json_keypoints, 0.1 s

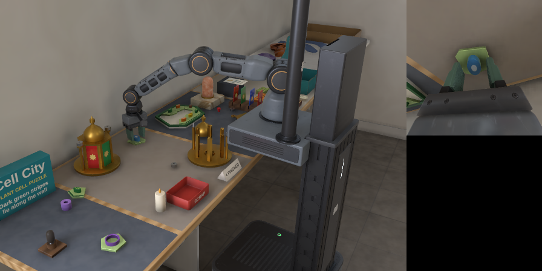R 612 254 833, -1 0 -100, 24 97 0, 47. Base. Camera -621 1492 1693, 52 -73 -45, -82 -58 0
{"arm": {"points": [612.4, 253.7, 952.5, 603.6, 221.7, 832.5, 619.6, 286.3, 832.6]}, "base": [0.0, 0.0, 0.000]}

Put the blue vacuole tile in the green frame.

{"arm": {"points": [612.1, 253.6, 946.4, 603.5, 221.7, 826.3, 619.7, 286.4, 826.5]}}
